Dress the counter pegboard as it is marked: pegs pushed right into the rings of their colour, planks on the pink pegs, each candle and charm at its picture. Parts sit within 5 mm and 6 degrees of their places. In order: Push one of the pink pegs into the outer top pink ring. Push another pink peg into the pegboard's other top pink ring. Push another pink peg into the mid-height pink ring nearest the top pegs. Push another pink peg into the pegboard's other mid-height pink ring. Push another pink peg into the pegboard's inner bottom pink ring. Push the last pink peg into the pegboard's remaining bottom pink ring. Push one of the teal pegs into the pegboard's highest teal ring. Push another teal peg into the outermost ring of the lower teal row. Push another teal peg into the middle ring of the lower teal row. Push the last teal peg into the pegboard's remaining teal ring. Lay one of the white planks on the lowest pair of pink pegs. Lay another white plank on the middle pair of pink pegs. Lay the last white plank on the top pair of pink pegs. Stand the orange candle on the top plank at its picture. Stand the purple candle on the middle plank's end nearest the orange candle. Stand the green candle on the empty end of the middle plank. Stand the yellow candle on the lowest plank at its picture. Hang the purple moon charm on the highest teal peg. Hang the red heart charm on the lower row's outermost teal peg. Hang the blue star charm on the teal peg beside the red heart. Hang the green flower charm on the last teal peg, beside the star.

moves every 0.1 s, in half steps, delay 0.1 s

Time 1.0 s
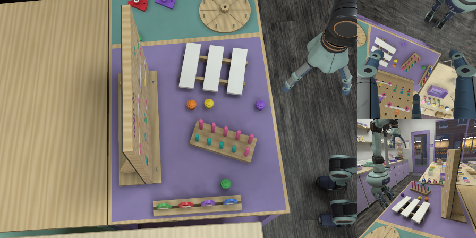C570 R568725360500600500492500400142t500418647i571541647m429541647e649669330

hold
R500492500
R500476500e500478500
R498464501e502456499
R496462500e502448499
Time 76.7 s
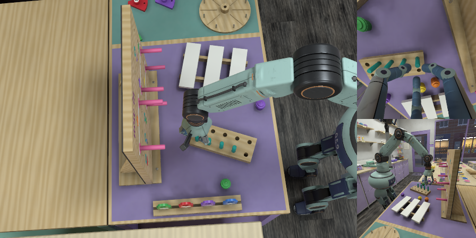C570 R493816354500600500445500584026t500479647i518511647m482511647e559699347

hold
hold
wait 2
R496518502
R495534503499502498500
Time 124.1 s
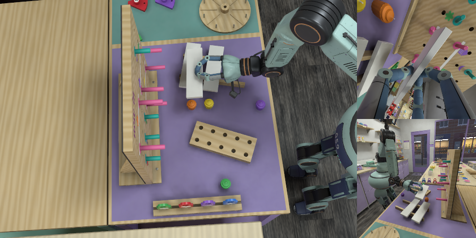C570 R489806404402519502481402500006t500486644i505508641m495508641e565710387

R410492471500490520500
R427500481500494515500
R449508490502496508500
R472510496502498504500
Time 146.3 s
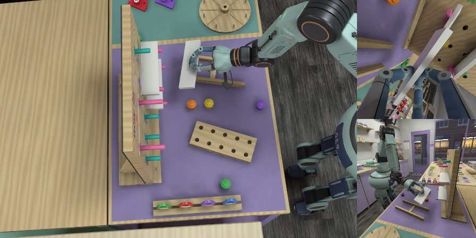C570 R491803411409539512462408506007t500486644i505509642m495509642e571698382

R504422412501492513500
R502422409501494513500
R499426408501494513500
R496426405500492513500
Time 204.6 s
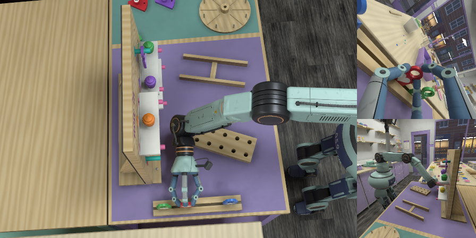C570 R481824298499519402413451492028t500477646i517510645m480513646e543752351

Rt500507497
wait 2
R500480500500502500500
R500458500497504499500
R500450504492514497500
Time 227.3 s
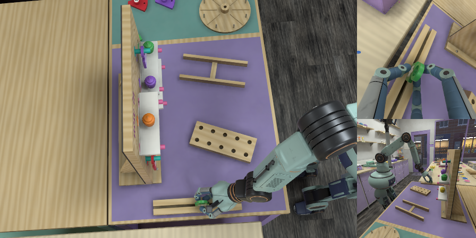C570 R495831300436577497494499600025t500477647i516510645m484510645e562702314

Rt500501500m499500501
Ri501500501
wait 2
R516480501t500494500i506503500m494503500
R535458504500498500500t500490500i509505500m491505500
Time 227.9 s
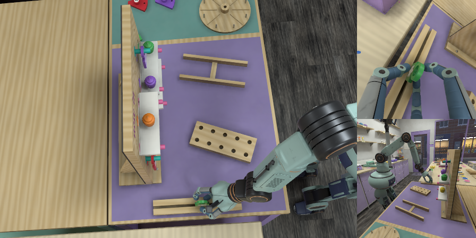C570 R496829300436577497494499600032t500476646i521512647m480512647e563700315

R542448505504490505500
R539452508507480510500t500495500i505503500
R526464512509468516500
R513476518510458522500
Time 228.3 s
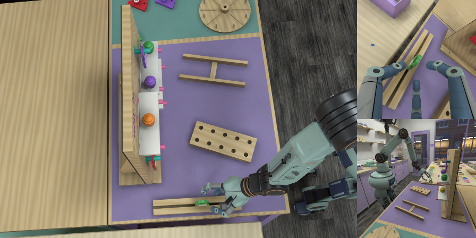C570 R504819301431572490479493598050t500467646i528516647m472516647e569691318

R500488524503454525500
R493494528495452527500
R487500528488454526500
R484502527481454526500
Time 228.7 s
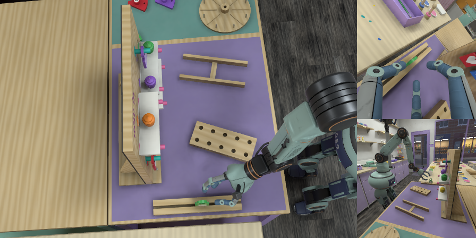C570 R503817306426558464449488585050t500467646i529516647m471516647e563695331

R481506526477456526500
R479510525474456525500
R479512525474456525500
R480512523475456527500
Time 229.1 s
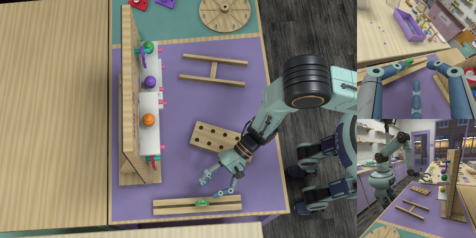C570 R499817310433538437429489569050t500467646i529517647m471516647e555706345

R482512517478454528500
R483510515481454526500
R484510512487454528500
R484510509492454530500
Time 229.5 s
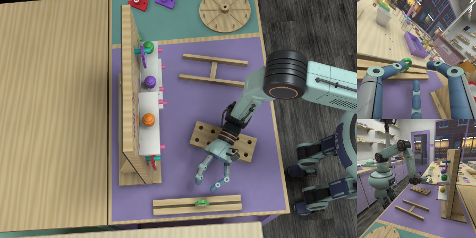C570 R496819313457513410411479540050t500467646i529517647m471516647e548729361

R486510504497454528500
R487508501502454528500
R488506499504456527500
R489506496505460524500
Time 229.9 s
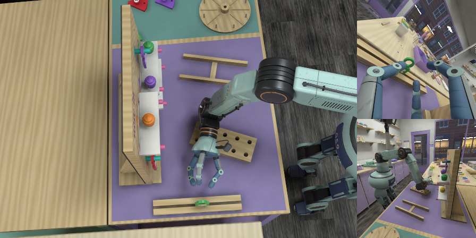C570 R494821313489507401409460507050t500467646i529517647m471516647e545743362

R493504494505468520500
R497502493504478514500
R498500492503490507500
R499500494
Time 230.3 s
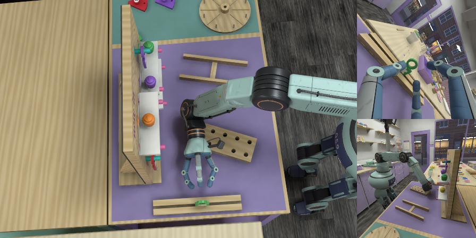C570 R493821312506510401413451490050t500467646i529517647m471516647e545749361

hold
R499500498500500500500
hold
hold
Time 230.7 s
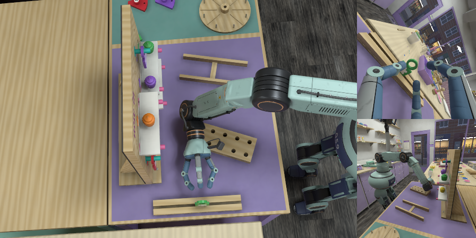C570 R493821312506510401414451490050t500467646i529517647m471516647e545750360

hold
R502506486
R504512470
R504512461500502500500
R503510459
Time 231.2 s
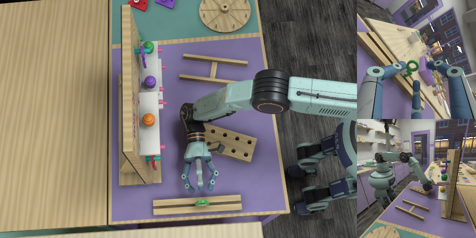C570 R494823307506510401414450490050t500467646i529517647m471516647e544750357

R502508462498502501500
R502506466
R502502479
hold
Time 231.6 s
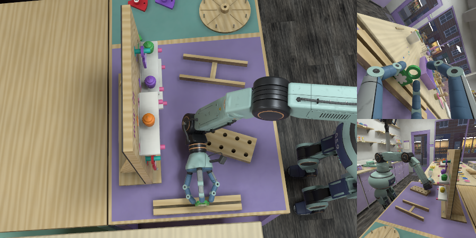C570 R494824300505509401414450491050t500467646i529517647m471516647e544750353

hold
Rt500505500i494497500m506497500
Rt500511500i489494500m511494500
Rt500511500i489494500m511494500
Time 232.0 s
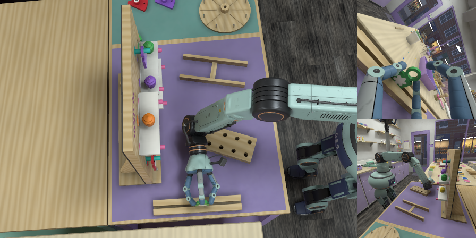C570 R494824299505509401414450491045t500469646i527515647m473515647e544750353

Rt500512500i489493499m511493499
Rt500501499i498499498m503497498
Rt500504497i495497496m507493495
R502500499t500505496i495497496m509492494
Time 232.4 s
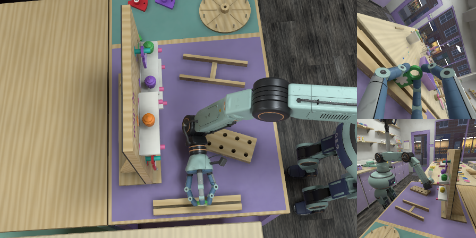C570 R494824299505509401414450491030t500475647i517510645m480513647e544750353

Rt500505498i498499499m506494497
R500500500t500506497i498499499m506494496
Rt500507497i497499499
Rm506493496
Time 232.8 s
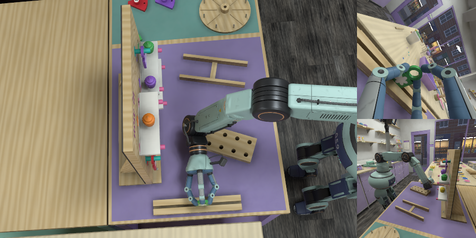C570 R494824299505509401414450491029t500475646i517509645m481512646e544750353

R500496500
R500480500t500506498i497498499
R499460503500504500500
R495450513500516500500
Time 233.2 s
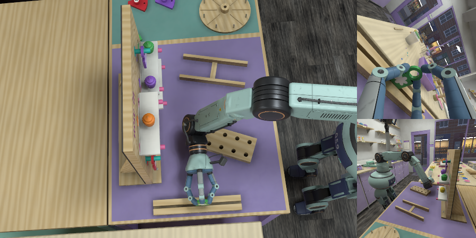C570 R494820299503509400414450493029t500475646i516510645m480512646e544745353

R490448527500530500500
R482454546500542500500
R476464562500548500500
R475472575500552500500i498498499m506492497
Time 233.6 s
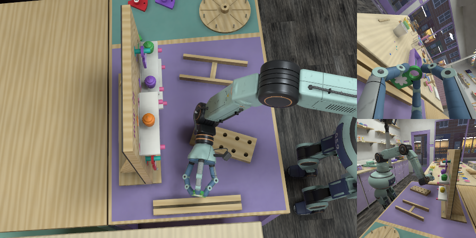C570 R491811307479509403414450514029t500475646i516510645m480512646e546732356

R478476581500552500500
R477480583500552500500
R478482585500552500500
R482484585500552500500t500507497m507491496
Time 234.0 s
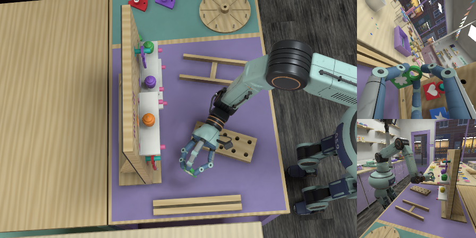C570 R484805327439509421428450549029t500475646i517509645m480512646e552719365

R485484586503552501500t500509497i496497498m508491495
R484482585501552502500t500510496i495497497m510490494
R484482580500552500500i494496498
R481482579500552500500i495497498m510490494
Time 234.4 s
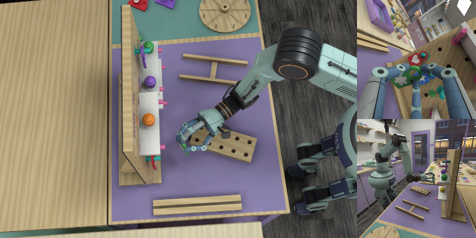C570 R480802345416509446449449570028t500475646i516509644m480511646e554714367

R480482575500552500500
R476484562500550500500
R469486547501544502500
R464490528501536502500
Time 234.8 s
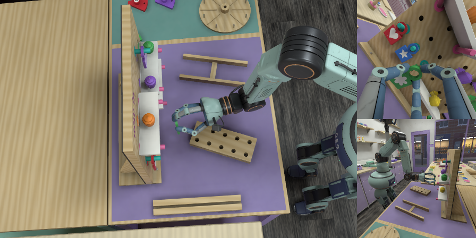C570 R475798363402509484482449584028t500475646i516509645m480511646e556709363

R466494511500526500500
R474496501
R486500498500504500500
R493500499t500508497i501499500m506492497
